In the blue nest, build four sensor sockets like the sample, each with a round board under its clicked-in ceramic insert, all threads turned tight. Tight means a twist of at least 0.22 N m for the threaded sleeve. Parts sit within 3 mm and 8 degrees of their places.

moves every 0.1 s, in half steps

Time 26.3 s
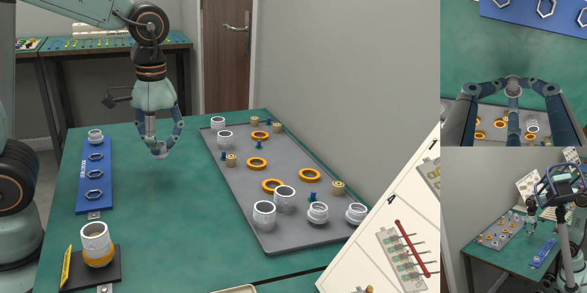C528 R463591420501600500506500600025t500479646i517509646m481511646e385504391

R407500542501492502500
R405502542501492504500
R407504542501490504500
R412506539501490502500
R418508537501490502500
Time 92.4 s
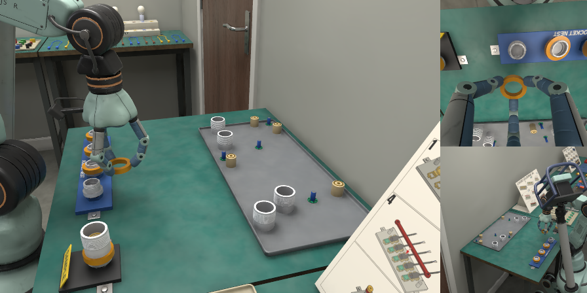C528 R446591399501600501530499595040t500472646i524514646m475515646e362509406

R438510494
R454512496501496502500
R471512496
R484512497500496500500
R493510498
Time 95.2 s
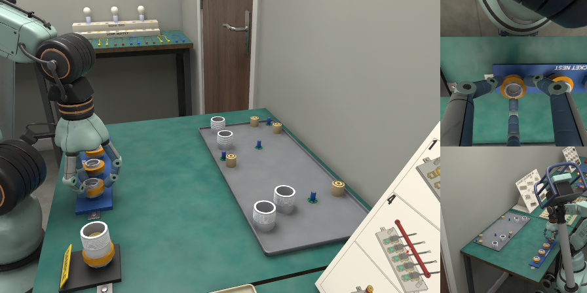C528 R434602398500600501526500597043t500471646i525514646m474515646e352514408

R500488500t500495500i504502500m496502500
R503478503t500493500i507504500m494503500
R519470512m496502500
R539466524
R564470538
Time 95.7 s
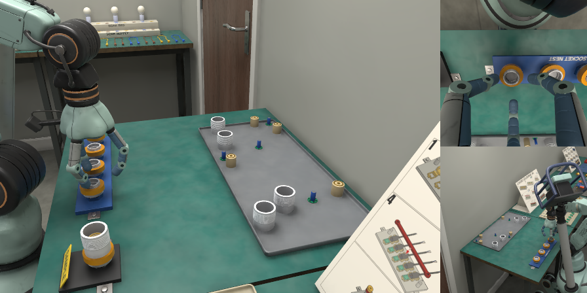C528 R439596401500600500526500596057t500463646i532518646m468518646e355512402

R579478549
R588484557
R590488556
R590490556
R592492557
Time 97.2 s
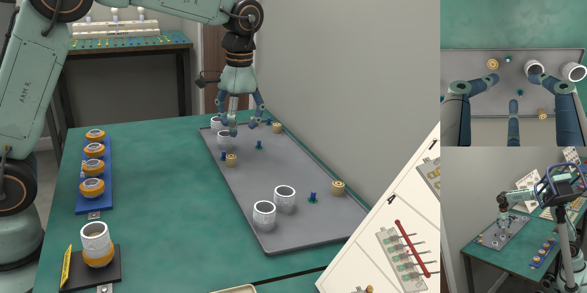C528 R512591447499600500526500596058t500463646i532519646m468518646e434514411

R566512539
R549512528
R534512521
R522514513
R511512507
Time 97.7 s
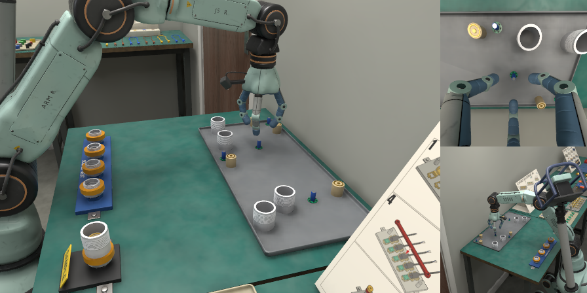C528 R524595454500600500526500596058t500463646i532519646m468518646e446523418

R505508502
R500506500
hold
hold
hold
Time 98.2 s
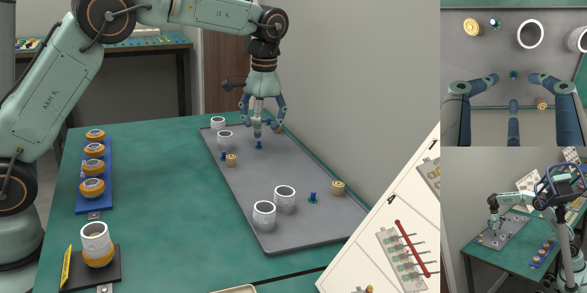C528 R525596455500600501526499596058t500463646i532519646m468518646e447524418

R500504500t500511500i490494500m510495500
R499510498
R499514498t500511500i490494500m510494500
R499518498t500505500i496498500m504497500
R500522500498500501500t500503499i495498498m504497498
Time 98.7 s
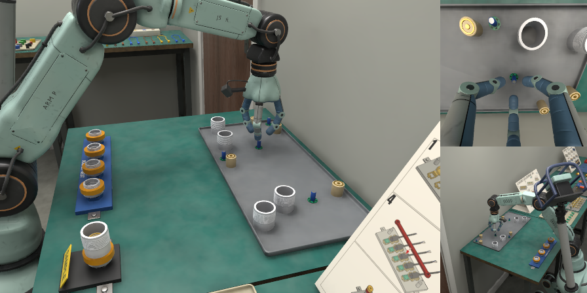C528 R525600454500600500526500596034t500476646i522513646m478512646e447524418

R500524500t500503500i496498500m503498500
R500524500t500504501m503498501
R499520498t500503501m502499501
R500514500t500501500i499499500
R500508500t500506498i492495497m508496497
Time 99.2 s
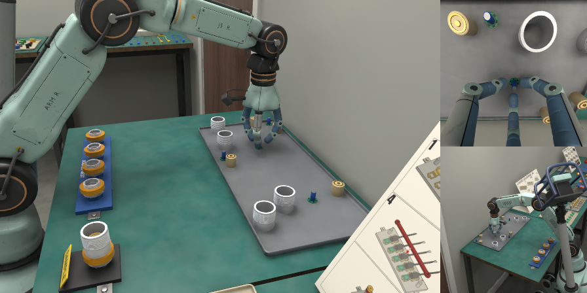C528 R525605454500600500526500596026t500479646i518511646m481510647e448525418

R500504500t500503499i498498499m503498499
R500502500t500506498i494496497m507496497
R500502500t500497501i503502502m497502501
hold
hold
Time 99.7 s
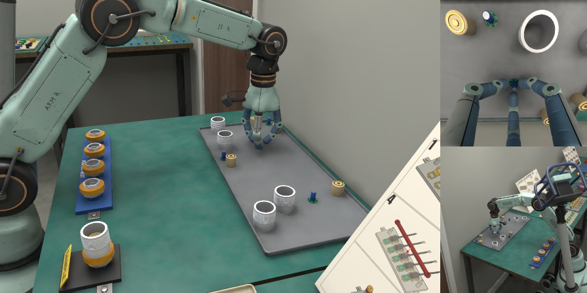C528 R525606454500600500526500596022t500481646i516509646m484509646e448525418

Rt500503501i497498501m502499501
Rm503498501
Rt500505500i495497500
Rt500506500i495497500m504498500
Rt500505500i495497500m505497500
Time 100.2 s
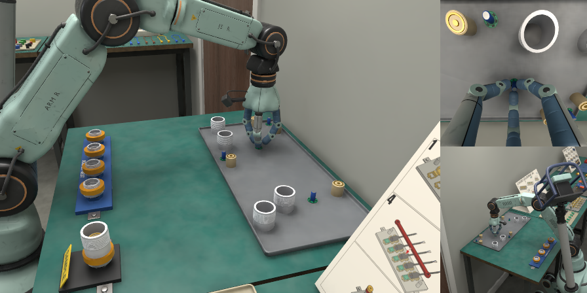C528 R525606454500600500526500596012t500487647i512506647m487508647e448525418

Rt500505500i495497500
Rt500505500i495497500m505497500
Rt500502499i497498498m503499498
Rt500505497i492496495m507496496
Rt500509494i488493491m512493492
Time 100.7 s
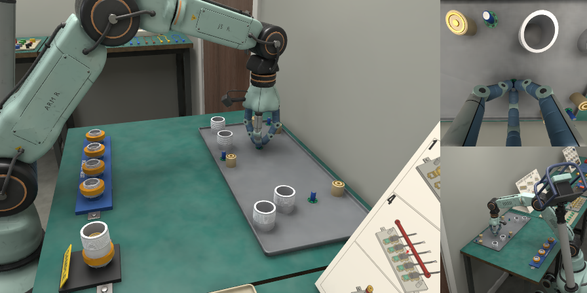C528 R525606454500600500526500596006t500490647i509505647m489506647e448525418

R500500500t500510494i487493491m513492492
R500494500t500509495i488493492
R500484500m512493493
R493470498
R482456498i488494493
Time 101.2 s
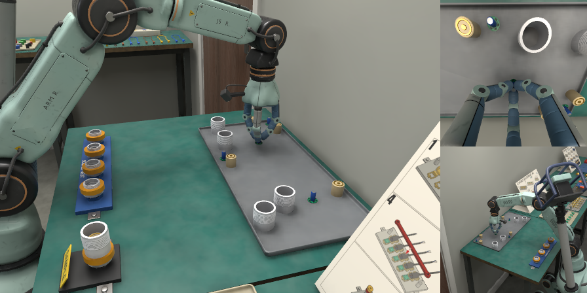C528 R524601454500600500526500596005t500490646i508504646m490506646e447524418

R459452494
R432454489
R411460484
R401468482
R396476484
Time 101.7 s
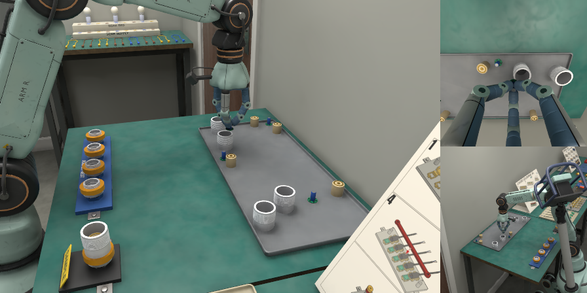C528 R502590450501600500526500596005t500490646i508505646m490506646e430512410

R391482483
R391486483
R393490483
R392492481
R392494481
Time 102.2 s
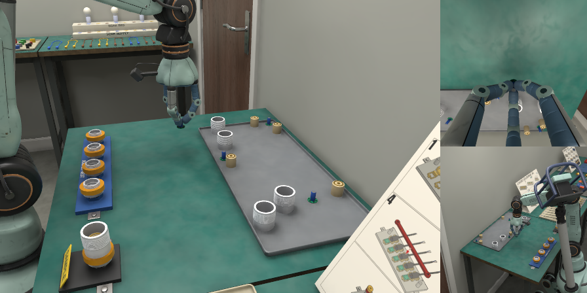C528 R472587445501600500526500596005t500490646i508505646m490506646e406505396

R391496483
R391498483
R390502481
R392504481
R397506483
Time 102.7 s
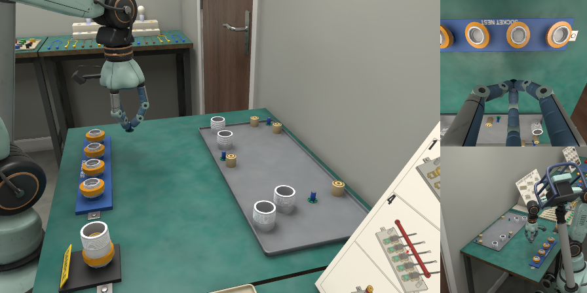C528 R443588440501600500526499596005t500490646i508505646m490506646e391506375

R407508486
R421510489
R439512491
R457514493
R473512495
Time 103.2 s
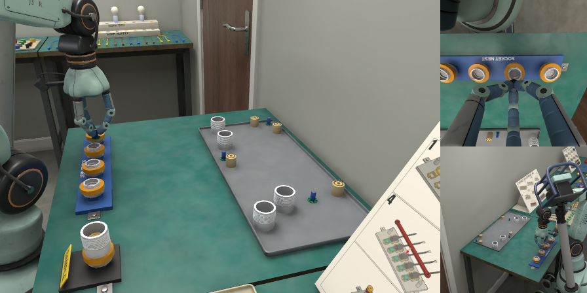C528 R425591438501600500526500596005t500490646i508505646m490506646e395512358

R485510499
R494508500
R500506500
hold
hold
hold
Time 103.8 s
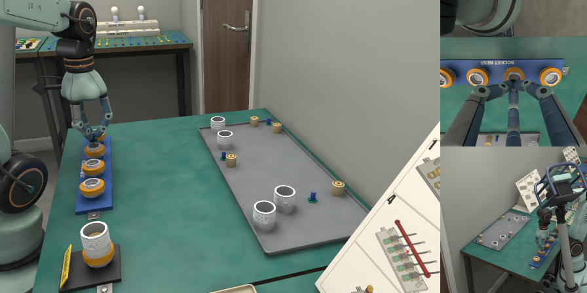C528 R424592438500600500527500596005t500490646i508505646m490506646e395512358

R496504501m513493492
R495508504497498499500
R497514503
R500520500500500500500
R499518498
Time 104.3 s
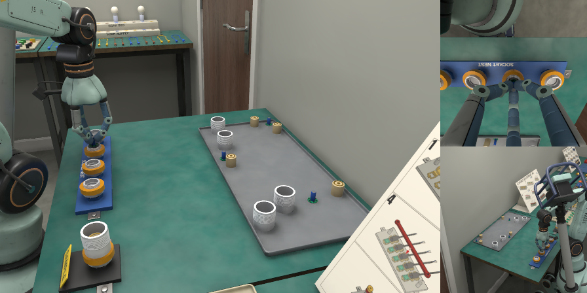C528 R424596438500600499526500597005t500490646i508505646m490506646e397512359

R500514500
R500510500
R500508500
R500506500
R500504500
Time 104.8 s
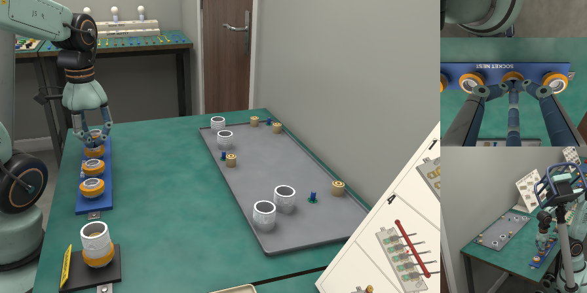C528 R424598438500600500526500597004t500490646i508505646m490506646e396511360

hold
hold
R500500500t500504498i494497497m506496497
Rt500501500i499500500m501500500
R500498500t500498500i502501500m498501500
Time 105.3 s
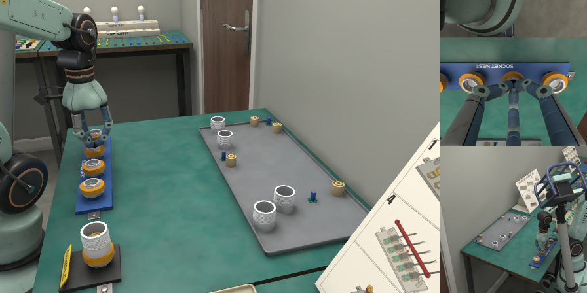C528 R424598438500600500526500597006t500490646i509505647m489506647e396511360

R500496500t500496500i504502500m496502500
R500490500t500491500i508504500m493504500
R504480500t500491500i508505500m493504500
R523476500500502500500t500494500i505503500m496502500
R548476501
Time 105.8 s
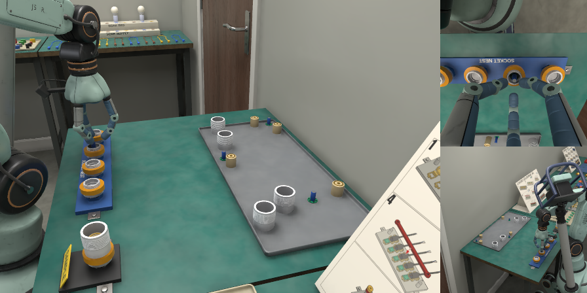C528 R427594438500600500527500596024t500480646i517510647m482510646e395511360

R572480503500502500500
R589484503
R599490501499504498500
R601494502
R602496504499504498500
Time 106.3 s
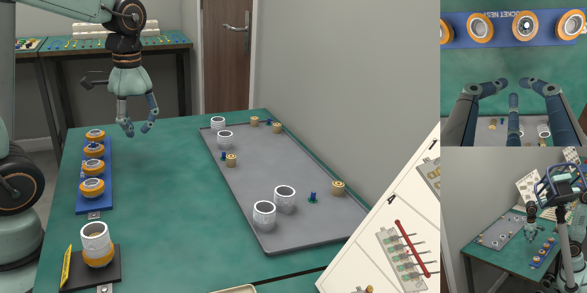C528 R452590439500600500529500596024t500480646i517510646m482510646e391505379

R601498502
R601500502501502497500
R599502503501502497500
R599504503499504498500
R599508503
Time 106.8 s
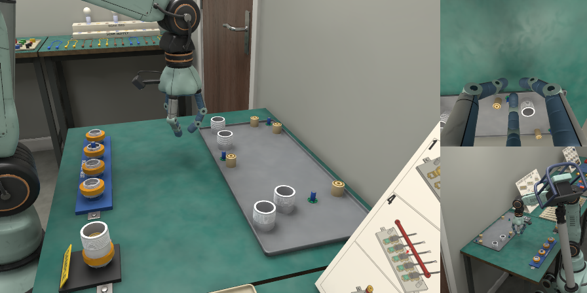C528 R480590439499600500532500595024t500480646i517510646m482510646e405504397

R595510503499502498500
R589512503501504497500
R572514503
R555514503499502498500
R537514503499504498500
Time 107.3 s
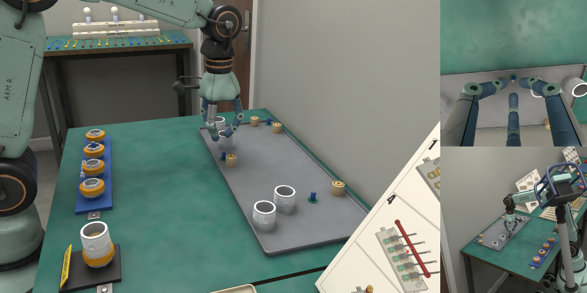C528 R499594440500600500534500594024t500480646i517510646m482510646e422509406

R524514502
R511512500500502500500
R503510501500502500500
hold
R500502500
hold
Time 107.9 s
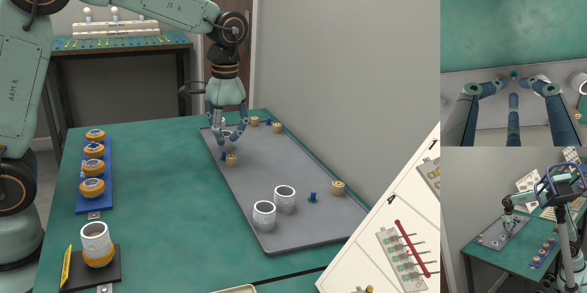C528 R502596440500600500536500593024t500480646i517510646m482510646e425510407

hold
hold
R499510498
R499522498
R500530500
R500534500
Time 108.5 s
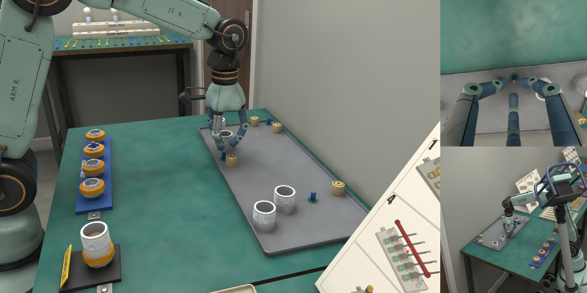C528 R502600440500600500536500593024t500480646i517510646m482510646e426510407

R500530500
R500520500
R500512500
R498508501
hold
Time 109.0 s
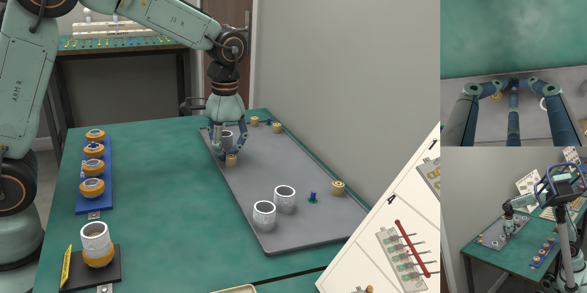C528 R502606440500600500536500593024t500480646i517510646m482510646e428511408

R500500500
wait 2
Rt500504500i496498500m504498500
hold
Rt500504500i496498500m504498500
Rt500504500i496498500m504498500
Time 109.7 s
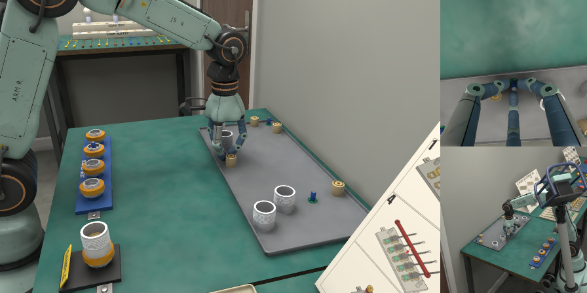C528 R502606440500600500536500593017t500484646i514508647m486508647e428511408

Rt500504500i496498500m504498500
Rt500504500i496498500m504497500
Rt500504500i495497500m504497500
Rt500504500i495497500m504497500
Rt500501500i498499499m502499499
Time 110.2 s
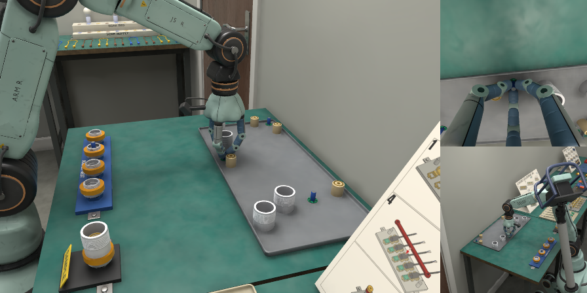C528 R502606440500600500536500593007t500488647i510506648m490506647e428511408

Rt500504497i493496495m507496495
Rt500508495i489494492m512494492
Rt500509495i488493492m513493492
Rm512494493
R500494500
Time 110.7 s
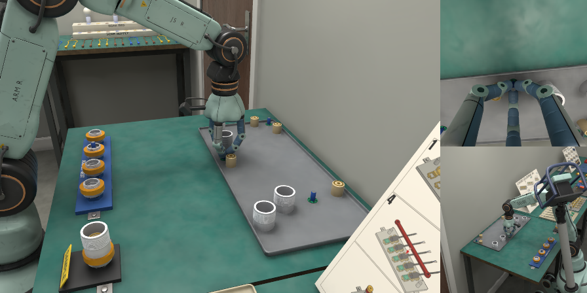C528 R502606440500600500536500593005t500489646i508505646m491505646e428511408

R499484498
R493470498
R483458496
R462452489500498500500
R437454481500496500500
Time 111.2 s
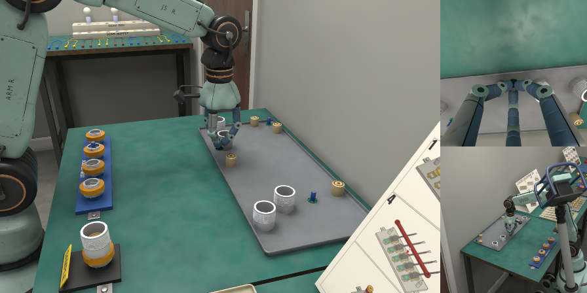C528 R497597438500600500535500594005t500489646i508505646m491505646e421508405

R418460475500496500500
R406468471
R401476469501498502500
R401482469499496503500
R399486470
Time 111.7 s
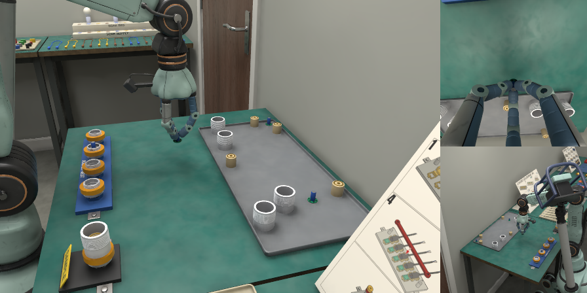C528 R472589430501600500532500595005t500489646i508505646m491505646e396504393

R399490470501496502500
R398496468
R398498468498498501500
R403502470498496501500
R409506474
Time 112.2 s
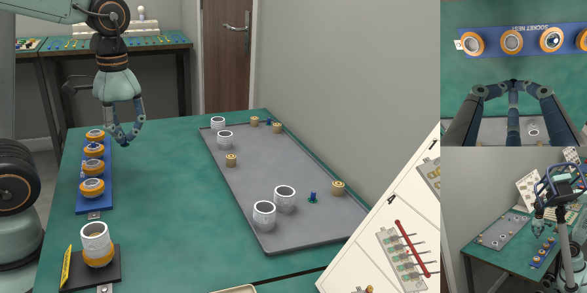C528 R444588422501600500530499596005t500489646i508505646m491505646e372508376

R428510478499498503500i490493494
R444512483499496503500
R460514490
R474514493501498502500
R488512496501498502500
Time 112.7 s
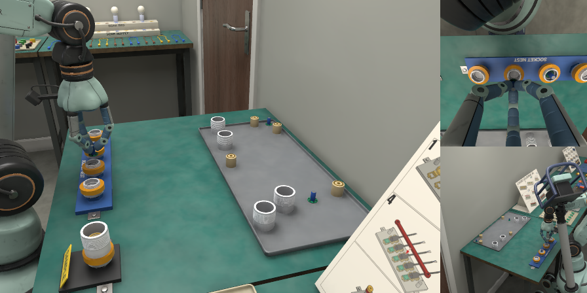C528 R430591418501600500527499596005t500489646i509505646m491505646e365515362

R496510500
R501506502500498500500
hold
hold
R498504501499500503500
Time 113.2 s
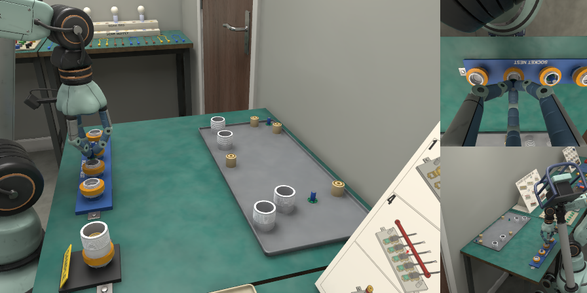C528 R429593418500600500526499597005t500489646i509505646m491505646e364515362

R496508501497500503500
R498514501
R500518500
R500516500
R500512500
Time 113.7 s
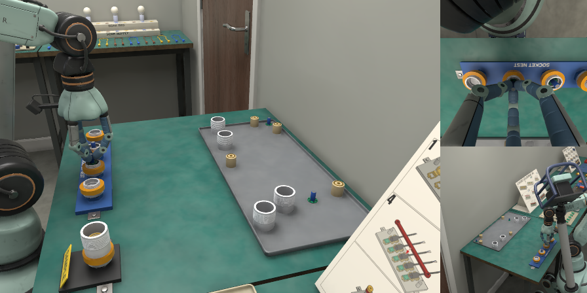C528 R429596418499600499526501597005t500489646i509505646m491505646e366514363

R500510500
R500508500
R500506500
hold
hold
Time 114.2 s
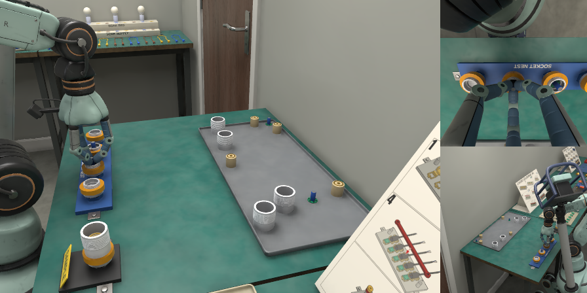C528 R429598418499600499526501597005t500489646i509505646m491505646e366514363

hold
Rt500505498i495496497m506497497
R500498500t500501500i499500500m501500500
Rt500498500i502501500m498501500
R500496500t500496500i503502500m496502500
R500488500t500492500i508504500m493504500
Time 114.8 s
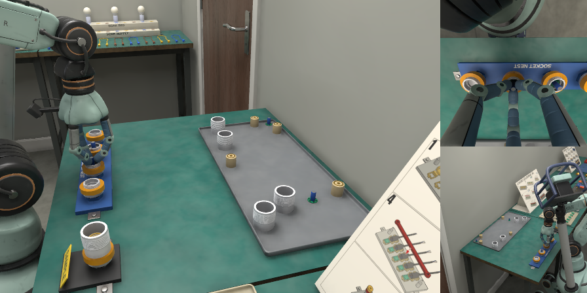C528 R429598418499600499526501597009t500487646i510506646m489506646e366514363

R504480499t500492500
R528478496t500495500
R555478492
R577482488
R594488482
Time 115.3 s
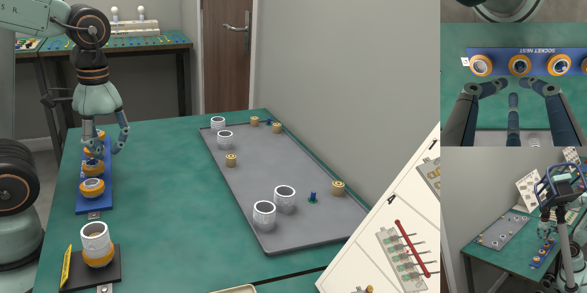C528 R440592416499600499526501597024t500480646i517510647m483509647e366510378

R604492480501500497500
R608494481
R604496480
R604496480
R606498481
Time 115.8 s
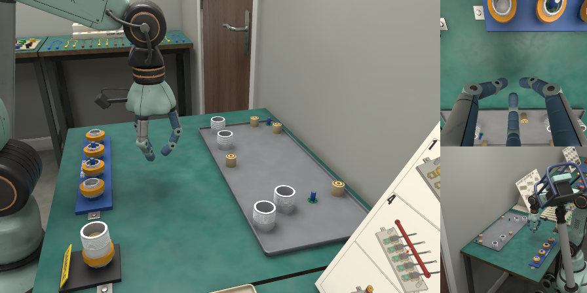C528 R468590411499600500526500597024t500480646i518510647m482510647e386504398

R606500481
R606500481
R606500481
R604502482
R606504481
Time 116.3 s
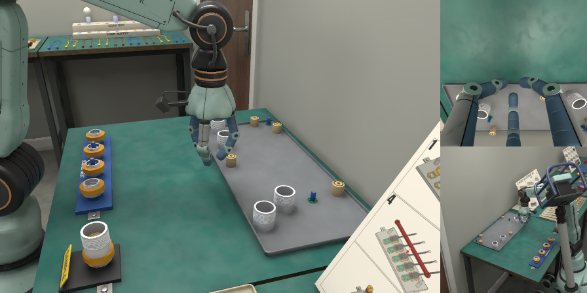C528 R497590405499600500526501597024t500480646i518510647m482510647e414506402

R605504484
R605504484
R604506482
R602508483
R601510483
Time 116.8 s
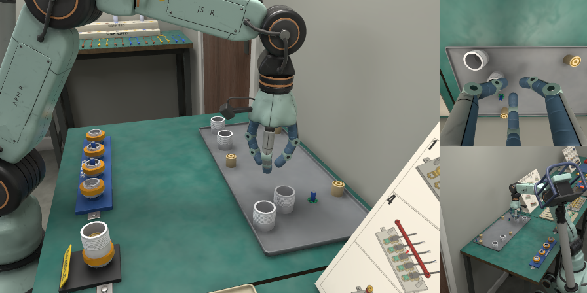C528 R526591400499600500526501597024t500480646i518510647m482510647e441517401

R592512484501500497500
R577514488
R559512491
R540512493
R524512495
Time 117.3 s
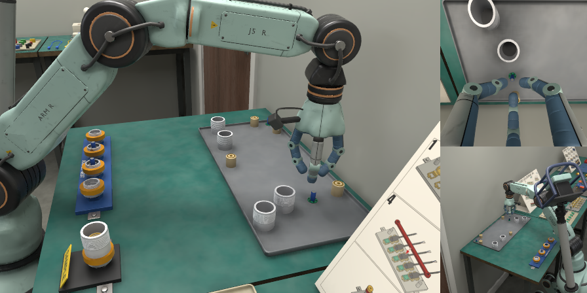C528 R545594397499600500526500597024t500480646i518510647m482510647e459530399

R512510498
R506508498
R502506499
R500504500
hold
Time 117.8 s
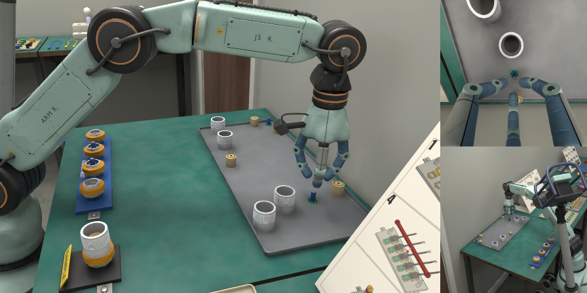C528 R547596396500600500526500597024t500480646i518510647m482510647e460532399

hold
R498510501
R497522503
R497530503
R498534501
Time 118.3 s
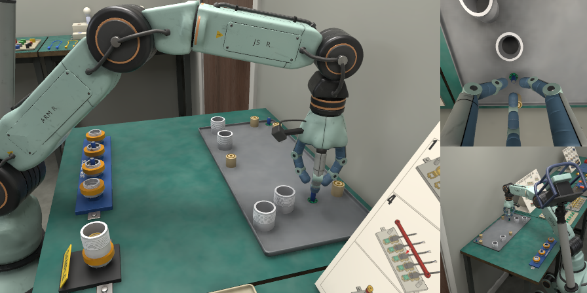C528 R546600397500600500526500597024t500480646i518510647m482510647e460532399

R500528500
R500520500
R500512500
R500508500
hold
